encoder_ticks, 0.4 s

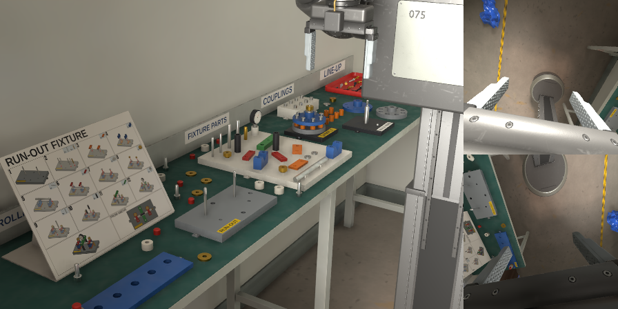R joints 130 24 -89 130 -77 39 -160, 362 -138 474, 0 0 -100, 0 100 0, 110. L joints 129 19 -129 83 -71 40 147, 586 241 441, 0 0 -100, 0 -100 0, 110. Torso joints 885. Base. Camera 1520 349 781, -79 -50 -37, -53 85 0
3531,2324,1031,3527,1168,2492,233,110,3520,2264,581,2988,1235,2498,3722,110,885,0,0,2048

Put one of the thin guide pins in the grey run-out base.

3532,2327,1032,3532,1169,2492,235,110,3521,2264,582,2990,1234,2497,3725,110,885,-1,0,1989
